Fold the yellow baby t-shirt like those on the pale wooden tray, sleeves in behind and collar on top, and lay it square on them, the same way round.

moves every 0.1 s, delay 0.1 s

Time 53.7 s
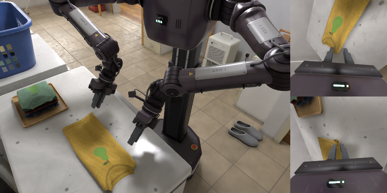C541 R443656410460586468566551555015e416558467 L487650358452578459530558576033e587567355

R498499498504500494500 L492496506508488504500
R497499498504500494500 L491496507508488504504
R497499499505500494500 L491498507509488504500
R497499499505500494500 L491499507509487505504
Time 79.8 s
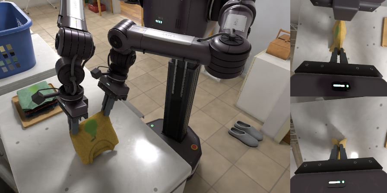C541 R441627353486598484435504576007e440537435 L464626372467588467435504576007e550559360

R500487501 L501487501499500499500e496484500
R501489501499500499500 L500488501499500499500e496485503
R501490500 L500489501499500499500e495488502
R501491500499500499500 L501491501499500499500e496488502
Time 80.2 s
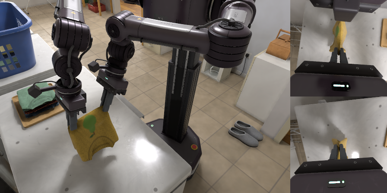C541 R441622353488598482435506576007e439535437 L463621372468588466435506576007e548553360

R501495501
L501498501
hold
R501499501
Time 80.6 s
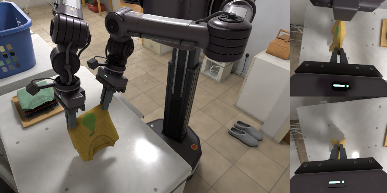C541 R441621353489598482435507576007e439534438 L464620372469588465435507576007e548550361

hold
hold
hold
hold
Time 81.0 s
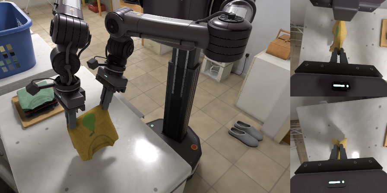C541 R441621353489598482435507576007e439534438 L464620372469588465435507576007e548550361

hold
hold
hold
hold
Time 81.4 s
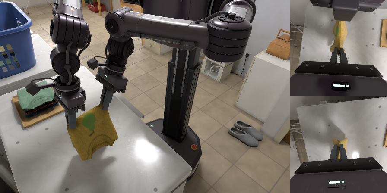C541 R441621353489598482435507576007e439534438 L464620372469588465435507576007e548550361

hold
R500497499499500500500 L501498499499501500500
R499495497498501499500 L500496496498501499500e499493501
R499494496498502499500 L500494494498501498500e498487502
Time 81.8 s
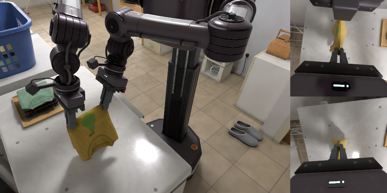C541 R441620352489597481435508576007e439534438 L464620372469588465436508576007e548550361

R499494496498502498500 L499494494498501498500e499487502
R499494495498501498500 L500494494498502498500e499489502
R498494494497501498500 L499493493497502499500e499489502
R498493493497502498500 L500493492497502498500e500488502
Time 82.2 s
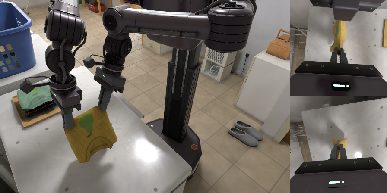C541 R440618349491597477438512577007e438534438 L463617368470588462438512577007e547543362

R498493494497502498500 L500493491497502498500e499487503
R499493493497502498500 L499493490497502498500e499489503
R497493492497502498500 L499492490497502498500e498491503
R498493491497502498500 L499493489497502498500e499490503
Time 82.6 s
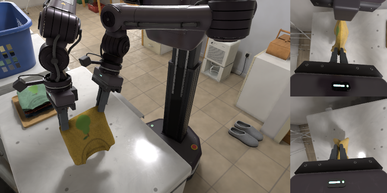C541 R438615346493596474440517578007e438534438 L462614364472587459440517578007e547539363

R498494491497503498500 L499494489497502498500e498490504
R498494491497503498500 L499494489497502498500e497491504
R497494491496502498500 L499494488497502498500e497491504
R497495490496502498500 L498494488497503498500e498491504
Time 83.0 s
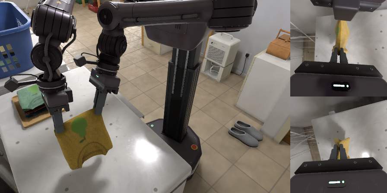C541 R437612341496595469444523580007e439535437 L461612358473586456444523579007e546533365

R497496490497502498500 L498495488497503498500e497493504
R498496489497502498500 L499495487497502498500e497496503
R497496490497503498500 L499496487497502498500e498498502
R497496490496503498500 L499496487496502498500
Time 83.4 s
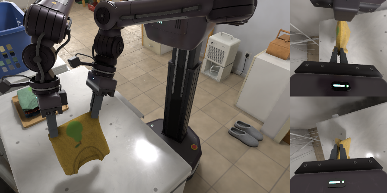C541 R435611336497594466447528580007e441536435 L460610352474585454447528580007e546530366

R497495489496502498500 L499496487496502498500
R497496490497502498500 L498496488497502498500
R498496490497502498500 L498496488497503498500
R498497490497502499500 L498496488497503499500
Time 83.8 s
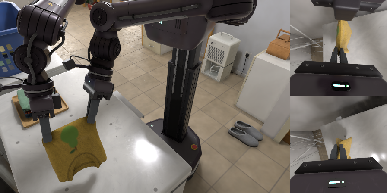C541 R433610330499592461452534581007e443538433 L459609346475583450452534581007e545529366

R497497491497502499500 L499497488497502499500
R497497491497502499500 L499497488497501499500
R498497492497502499500 L498497489498502499500
R498498493498502499500 L498498490498502498500
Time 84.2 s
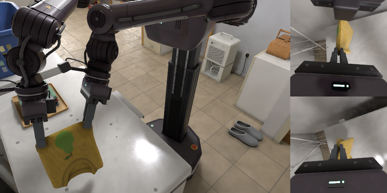C541 R432609325500590457454538581007e447540430 L458608340475582448455538581007e545529367

R498499493498502499500 L499499490498501499500
R499499493497502499500 L499499491498501499500
R499499494 L500498491498502499500
R499499496498501499500 L499498493498502499500
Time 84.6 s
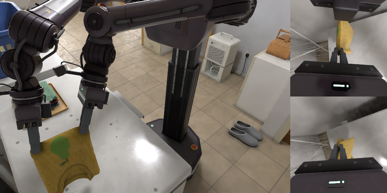C541 R430609321500589455457541581007e452543426 L457608335476581446457541581007e544530367

R500498497498501499500 L500499494498501500500
L500499498
R501499503
hold
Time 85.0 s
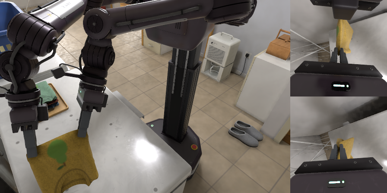C541 R430608319500589454458542580007e454544425 L456608333475580445458542581007e544530367

L501499501
hold
hold
hold
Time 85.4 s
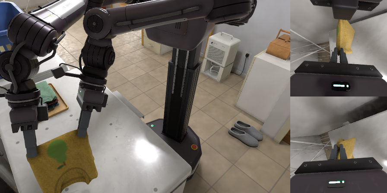C541 R430608319500589454458542580007e455544425 L456607333475580445458542580007e544530367

hold
hold
hold
hold
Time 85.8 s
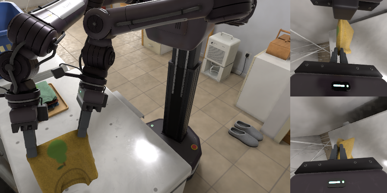C541 R430608319500589454458542580007e455544425 L456608333475580445458542580007e544530367

hold
hold
hold
hold
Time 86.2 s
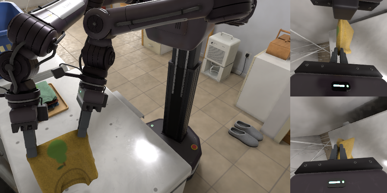C541 R430608319500589454458542580007e455544425 L456608333475580445458542580007e544530367

hold
hold
hold
hold
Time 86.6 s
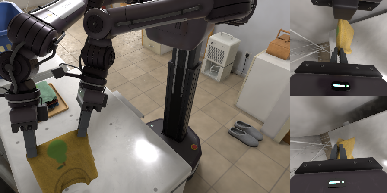C541 R430608319500589454458542580007e455544425 L456608333475580445458542580007e544530367

hold
hold
hold
B500498500
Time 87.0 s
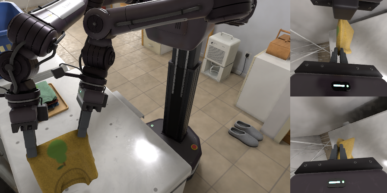C541 R430608319500589454458542580007e455544425 L456608333475580445458542580007e544530367

B498493502
R501500505 B495486504
B492478505
B490471507
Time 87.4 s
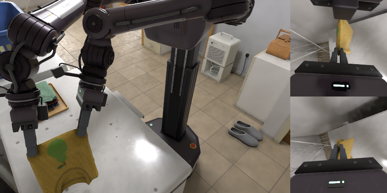C541 R428608322500589454457542580007e452544429 L455608336476580445457542580007e542530371

B488464509
B486458510
B484453511
B482448513
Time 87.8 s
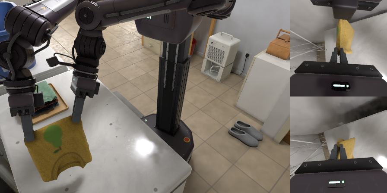C541 R421608334502589454455542579007e442544441 L447607350477580444455542579007e533530387

B481444514
B480441515
B479438515
B478435516
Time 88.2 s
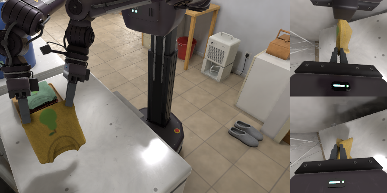C541 R411608350504589454451542577007e427544458 L436607367480580443451542577007e521530408

B478434516
B479435516
B479436516
B479438516
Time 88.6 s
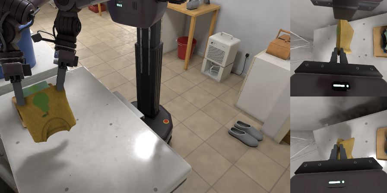C541 R400608366506589454448542574007e413545472 L424607384482580442448542574007e509530425

B480440515
B481443514
B482447513
B484452512
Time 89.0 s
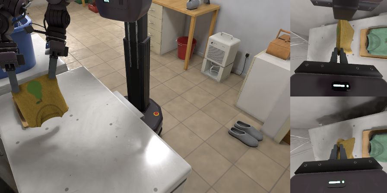C541 R387608383509589454444542572007e393545492 L410607402485580442445542572007e491530451

B486458510
B488464509
B490471508
B492477506
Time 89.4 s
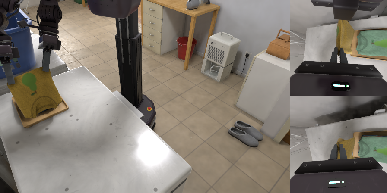C541 R379608392510589455443542570007e384545499 L402607411487580441443542570007e483530461

B494484503
B497492502
hold
hold
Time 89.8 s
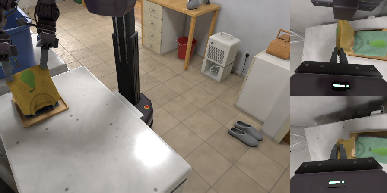C541 R376608396510589455442542569007e379545504 L399607415488580441442542570007e479530466

hold
hold
hold
hold
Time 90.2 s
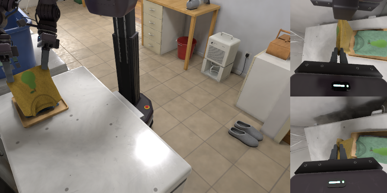C541 R377608395510589455442542570007e379545504 L400608414487580441442542570007e479530466

hold
hold
hold
hold
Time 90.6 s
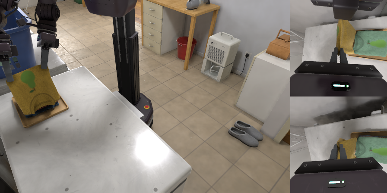C541 R377608395510589455442542570007e379544504 L400607415488580441442542570007e479530466

R501499505
hold
hold
hold
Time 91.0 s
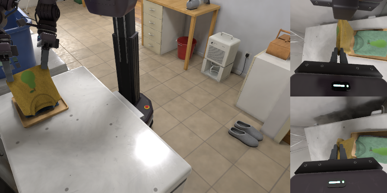C541 R377608395510589455442542570007e379544504 L400607415488580441442542570007e479530466

R501499504
hold
hold
hold
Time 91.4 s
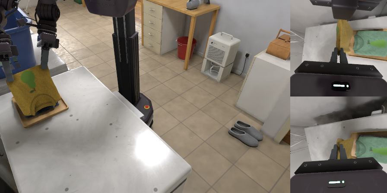C541 R377608395510589455442542570007e379544504 L400608415488580441442542570007e479530466

hold
hold
hold
hold
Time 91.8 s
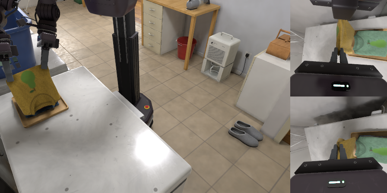C541 R377608395510589455442542570007e379544504 L400607415488580441442542570007e479530466

hold
hold
hold
hold
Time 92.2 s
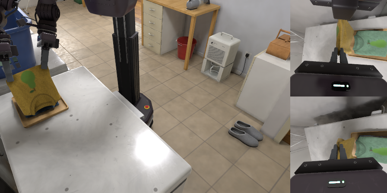C541 R377608395510589455442542570007e379544504 L400607415488580441442542570007e479530466

hold
hold
hold
hold
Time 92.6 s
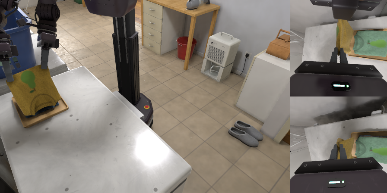C541 R377608395510589455442542570007e379544504 L400608415487580441442542570007e479530466

R500503505 L501502501
R500507505 L500506501
R500508505 L500508501
R500508504 L500508501
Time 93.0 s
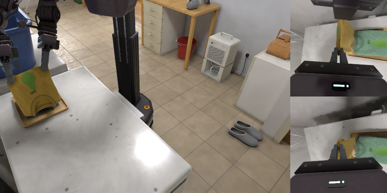C541 R377611395510589455442542570007e379546504 L400610415487580441442542570007e478531466

R500507505499501500500 L500507502500501500500
R500507506 L500507503
R497506508 L498505505
R495505511 L495504508
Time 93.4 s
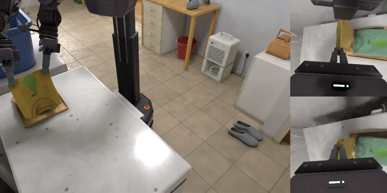C541 R376614395510588454442542570007e376546504 L400613415487580442443542570007e478533465

R493504513 L493503510
R492503514 L492503512499501500500
R492503514 L492503512
R493503513 L493504511
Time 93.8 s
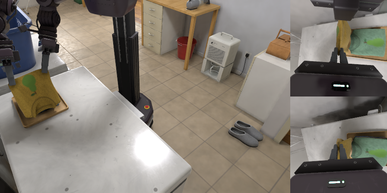C541 R373616400510588454442543570007e367545507 L396615419486580441443542571007e476534466

R493503512 L493504511
R493503512 L494503511
R493503512500501499500 L493503511499500499500
R493503512499500499500 L493503511
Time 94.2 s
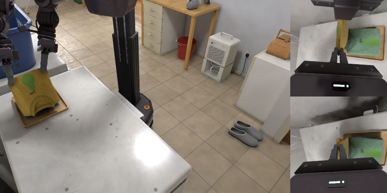C541 R369617404510588454443543570007e359545511 L393617423487580441443543570007e472535467

R493504512 L493503510e487502505
R494505511 L494504510
R494505510499500499500 L495505510499500500500
R495505510 L495505509
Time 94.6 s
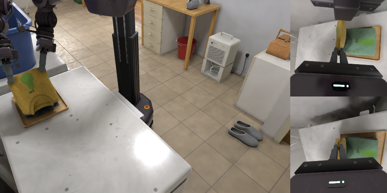C541 R366620409511588453443544569007e353545515 L389619427487579440444544570007e467536469

R495505510 L495505508499500499500
R495506509 L495506509
R496506508 L496506509
R496506508499500500500 L496506508
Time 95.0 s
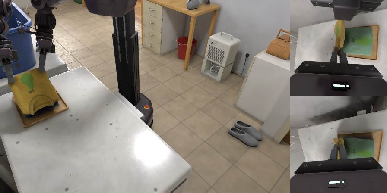C541 R363622412511587453443545569007e348547519 L386622431488579440444545570007e463538470

R497506508 L497506507499499500500
R496505507 L497506507
R497505506500500499500 L497505506
R497505506 L498505505
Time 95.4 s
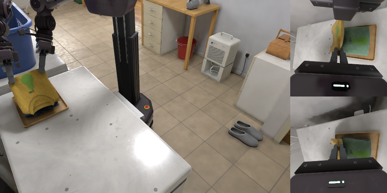C541 R361626415512587452444545569007e344548522 L384625434489578439444546569007e460541472

R498504506499500500500 L499504505
R499503505499500500500 L499503505
R500502503 L500502503
hold
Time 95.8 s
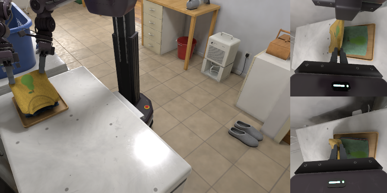C541 R359628417512587452444546569007e342549524 L383627435489578439444546569007e458542473

hold
hold
hold
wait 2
R502498502
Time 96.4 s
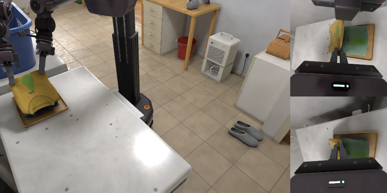C541 R359628417512587452444546569007e342549523 L383627435489578439444546569007e458542473

hold
hold
hold
Le500506499
Le504516495
